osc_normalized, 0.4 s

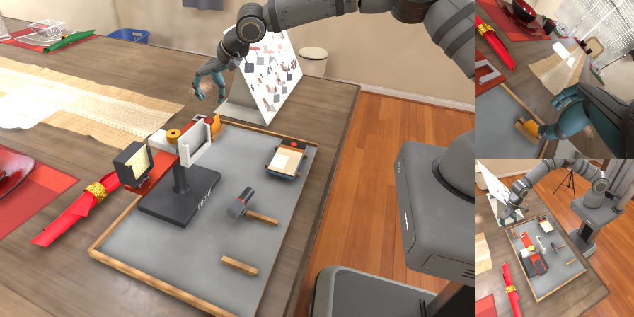R 645 -111 142, -3 1 -100, 100 -9 -3, 42, tips 13 12 105, 17 66 105, 4 67 105. Base. Camera 367 526 515, 23 -73 -64, -95 -31 2

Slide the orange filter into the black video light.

[-0.005, -0.053, -0.157, 0.000, 0.012, 0.000, -0.05, 0.000, 0.000, 0.000, 0.000, 0.000, 0.000, 0.000, 0.000, 0.000, 0.000, 0.000, 0.000]
